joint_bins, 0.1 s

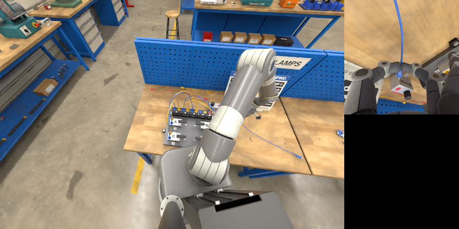R joints 37 56 -31 94 -114 -68 -11, 384 -424 74, 9 28 -96, -47 86 20, 0, tips 0 -13 158, 30 112 166, 0 6 161, -30 113 166. Torso joints 876. Base. Camera 8 144 890, 51 -10 -85, -19 -98 0

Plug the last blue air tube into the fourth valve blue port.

131 128 127 125 129 112 156 0 128 129 128 128 128 128 128 127 127 128 128 128 128 128 128 128
